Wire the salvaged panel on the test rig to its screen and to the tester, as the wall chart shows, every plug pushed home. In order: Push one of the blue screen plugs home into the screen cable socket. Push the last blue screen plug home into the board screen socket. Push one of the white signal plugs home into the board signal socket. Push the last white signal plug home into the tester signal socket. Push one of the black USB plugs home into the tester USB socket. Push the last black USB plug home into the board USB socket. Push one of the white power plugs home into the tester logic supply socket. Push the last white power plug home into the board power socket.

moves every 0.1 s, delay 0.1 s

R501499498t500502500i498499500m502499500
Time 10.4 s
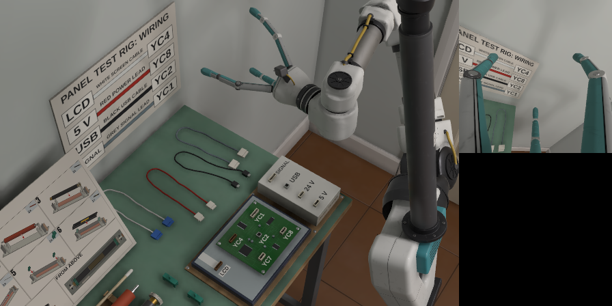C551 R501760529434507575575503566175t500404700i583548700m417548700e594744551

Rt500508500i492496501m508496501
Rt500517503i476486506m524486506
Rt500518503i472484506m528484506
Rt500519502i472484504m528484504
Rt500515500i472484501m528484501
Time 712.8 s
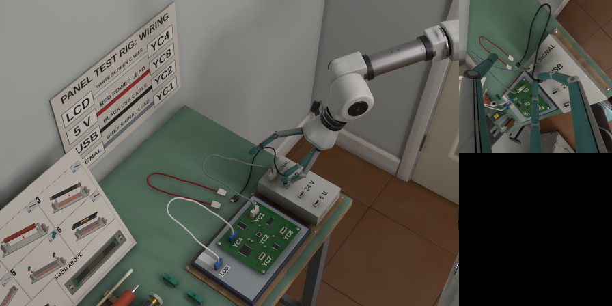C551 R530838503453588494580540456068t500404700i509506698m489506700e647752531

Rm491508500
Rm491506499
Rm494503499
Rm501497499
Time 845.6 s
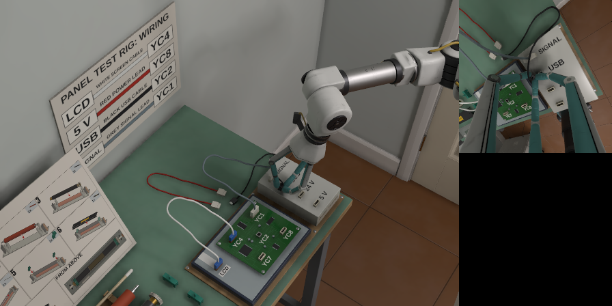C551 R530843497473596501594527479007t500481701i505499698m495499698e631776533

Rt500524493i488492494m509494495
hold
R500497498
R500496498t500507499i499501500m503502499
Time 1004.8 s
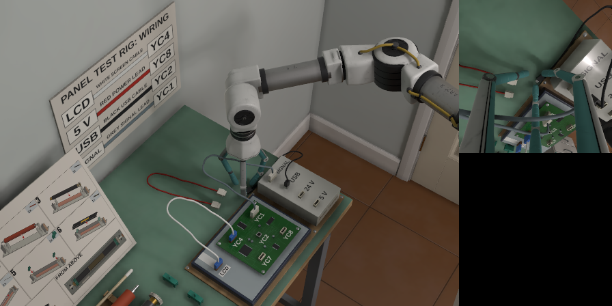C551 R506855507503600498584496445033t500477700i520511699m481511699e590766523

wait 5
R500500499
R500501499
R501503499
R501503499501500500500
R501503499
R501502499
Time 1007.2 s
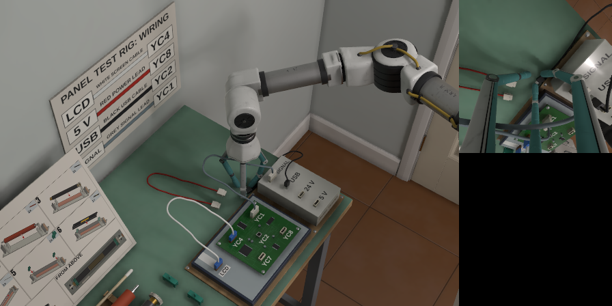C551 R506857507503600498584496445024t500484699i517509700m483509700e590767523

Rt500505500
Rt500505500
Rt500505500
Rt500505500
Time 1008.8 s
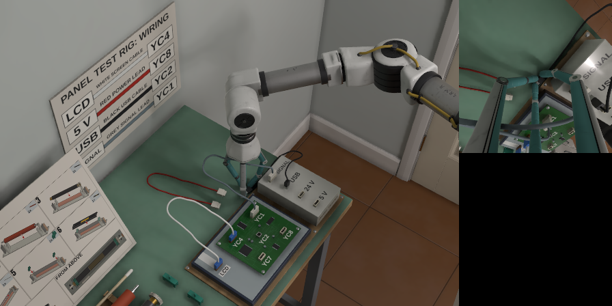C551 R506857507503600498584496445011t500501698i516508699m484508699e590767523

hold
hold
Rt500505498
Ri490496497
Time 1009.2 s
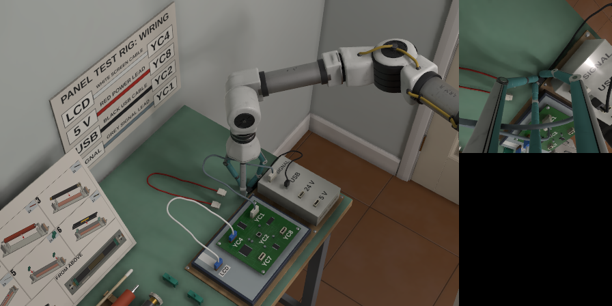C551 R506857507503600498584496445011t500501698i516508699m484508699e590767523

Rm510495497
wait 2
Rt500505498i489495497
hold
Rt500506498m511495497
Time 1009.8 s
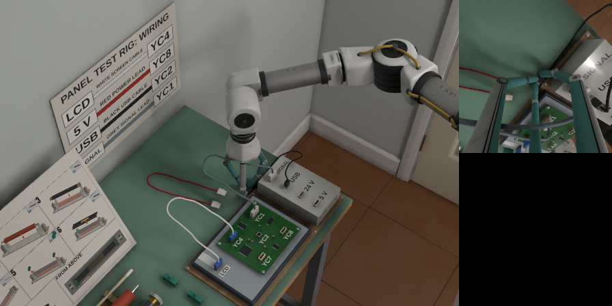C551 R506857507503600498584496445011t500501698i516507699m485508699e590767523

Ri489495496m511495496
hold
R500499499
R499498500
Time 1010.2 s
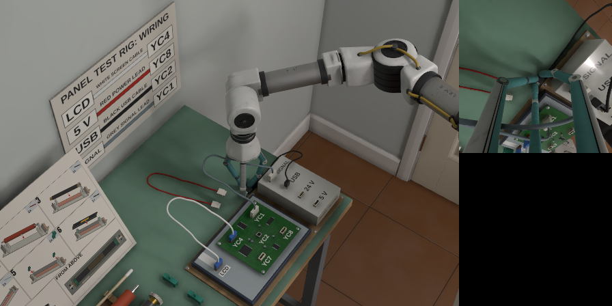C551 R506857507503600498584496445011t500501698i515507699m485508699e590767523

R497498501
R496497503
R493497505500499500500
R491497507501497501500
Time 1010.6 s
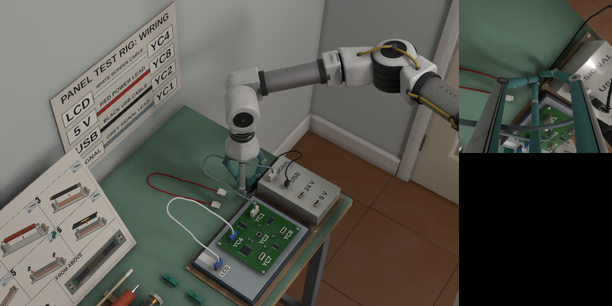C551 R505857508503600498584496445011t500501698i515507699m485508699e589767522

R488497510501495501500
R487498512501494501500
R486498513501494501500
R486499513501493502500
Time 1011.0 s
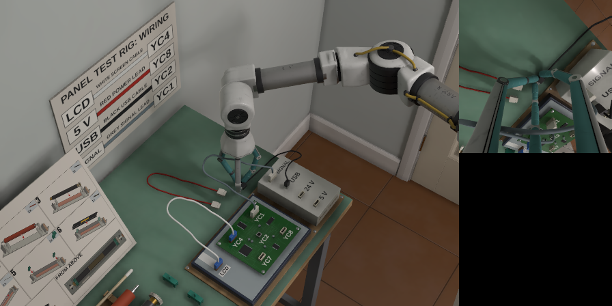C551 R501857512503600499586497450011t500501698i515507699m485508699e586767521

R486498513501493502500
R486498513501493502500
R486499513501494502500
R487499511501494501500
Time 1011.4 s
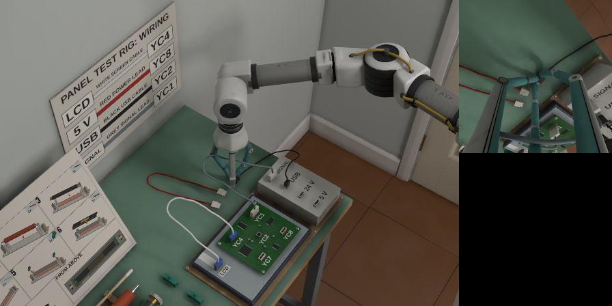C551 R497856516501600500590499456011t500501698i515507699m485508699e583767519

R490500509501495501500
R493500506
hold
hold
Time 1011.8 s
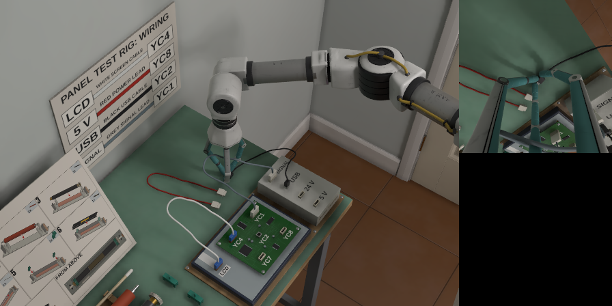C551 R493857519500600500592500461011t500501698i515507699m485508699e581767517

R500499499
hold
hold
hold
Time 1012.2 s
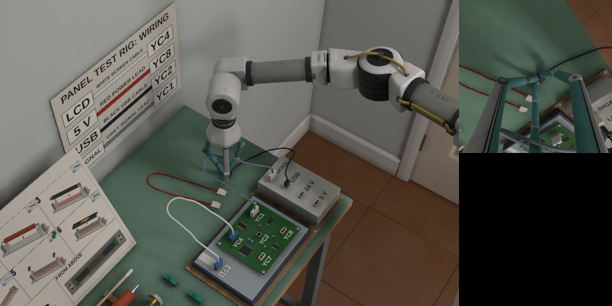C551 R493857520500600500592500461011t500501698i515507699m485508699e581768517

hold
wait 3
Rt500504498m510495497
Rt500495500i494499498m505498498
Rt500482501i501503500m499502500
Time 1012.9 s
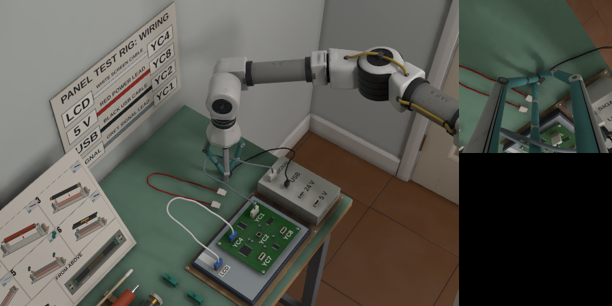C551 R493857520500600500592500461011t500501698i515507699m485507699e581768517

Rt500477501i504504500m496504500
Ri505505500m496505500
hold
Ri501501500m499501500
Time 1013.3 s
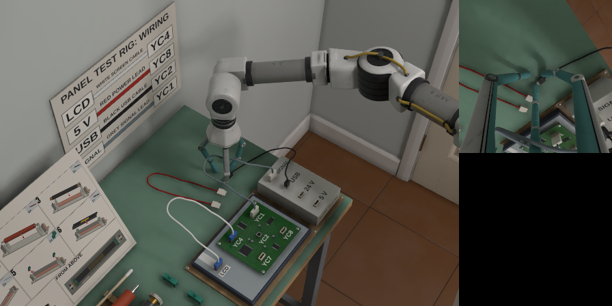C551 R493857520500600500592500461032t500478699i520511699m481511699e581768517

hold
hold
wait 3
R501496498500501500500
R502493498500502500500
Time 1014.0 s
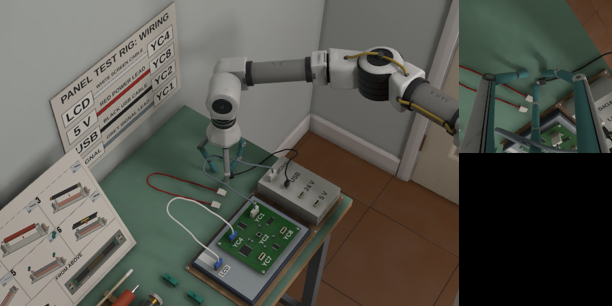C551 R493857520500600500592500461034t500477699i520512699m480512699e581767517

R504487496500503500500
R507482493500505499500
R512477486499507499500
R517474479499510498500
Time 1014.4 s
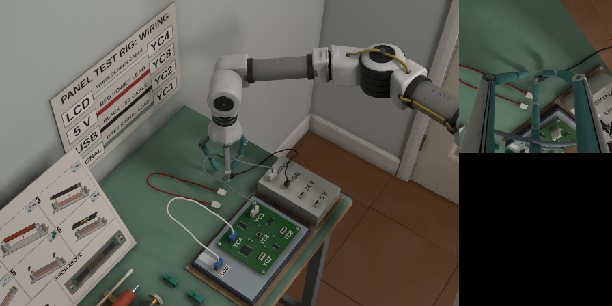C551 R495853518500600500590500456034t500477699i520512699m480512699e583765519

R520472475499511497500
R521470474499511497500
R519467478499508498500
R516465484
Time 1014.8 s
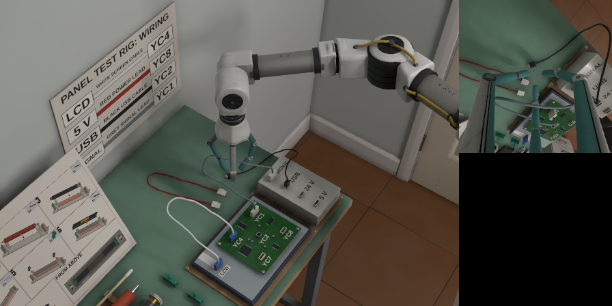C551 R501844511503600499584497447033t500477699i520512699m480512699e587761522

R512461489
R510459493
R506456495
R505455497e503479502
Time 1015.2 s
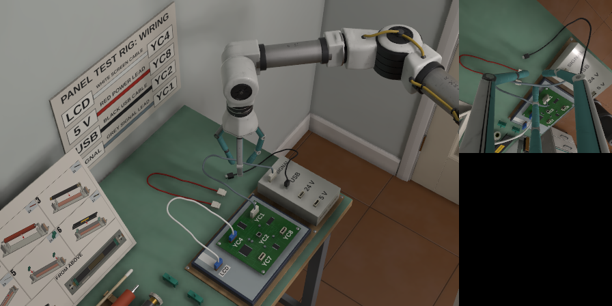C551 R504832508502600499584497445033t500477699i520512699m480512699e590756524

R503460497e502480501
R502467498
R502479498
hold
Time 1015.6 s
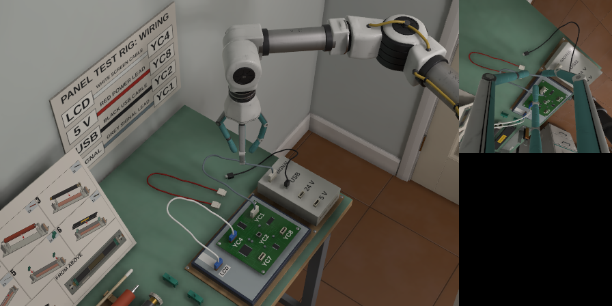C551 R504821508503600498584497445033t500477699i520512699m480512699e590750524

hold
hold
hold
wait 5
R502498503500497501500t500502500i499499500m501499500
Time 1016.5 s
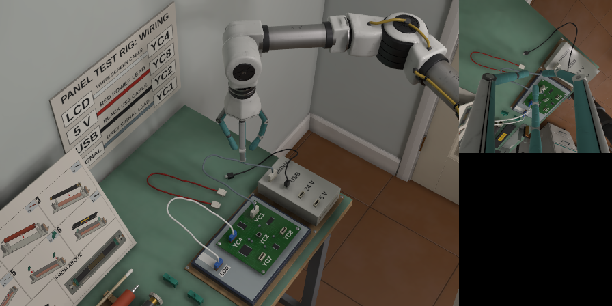C551 R505820508503600498584497445033t500477699i520512699m480512699e590750524

R503498508501492503500i498499500m502499500
R505497515502486506500t500506498i492496498m507495498
R507496520503482508500t500500501i500500501m500500501
R508495524503479510500t500504499i496497499m504497499
